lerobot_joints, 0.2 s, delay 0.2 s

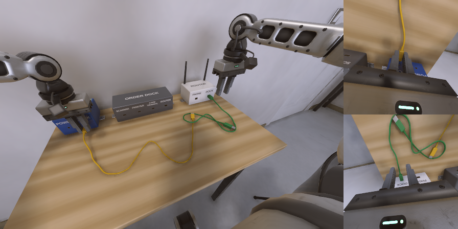R joints 127 66 -118 95 -75 96 -155, 431 -380 107, 0 0 -100, -1 100 0, 29. L joints 119 28 -126 89 118 -72 48, 489 152 40, 0 0 -100, 0 100 0, 11. Torso joints 254. Base. Head -22 40. Camera 119 -31 336, 71 -28 -64, -37 -93 0
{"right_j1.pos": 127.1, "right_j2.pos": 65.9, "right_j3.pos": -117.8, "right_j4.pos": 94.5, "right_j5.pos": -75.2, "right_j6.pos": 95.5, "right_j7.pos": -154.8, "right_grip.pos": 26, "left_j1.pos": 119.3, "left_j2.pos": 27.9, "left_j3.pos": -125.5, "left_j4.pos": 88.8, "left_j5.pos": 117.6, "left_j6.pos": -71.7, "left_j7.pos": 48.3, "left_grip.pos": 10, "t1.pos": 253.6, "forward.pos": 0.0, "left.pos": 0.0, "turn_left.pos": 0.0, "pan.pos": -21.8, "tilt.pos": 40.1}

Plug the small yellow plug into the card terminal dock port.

{"right_j1.pos": 127.1, "right_j2.pos": 65.9, "right_j3.pos": -117.8, "right_j4.pos": 94.5, "right_j5.pos": -75.2, "right_j6.pos": 95.5, "right_j7.pos": -154.8, "right_grip.pos": 26, "left_j1.pos": 118.3, "left_j2.pos": 27.1, "left_j3.pos": -125.1, "left_j4.pos": 86.1, "left_j5.pos": 117.7, "left_j6.pos": -72.4, "left_j7.pos": 47.0, "left_grip.pos": 0, "t1.pos": 253.6, "forward.pos": 0.2, "left.pos": 0.0, "turn_left.pos": 0.0, "pan.pos": -21.8, "tilt.pos": 40.1}
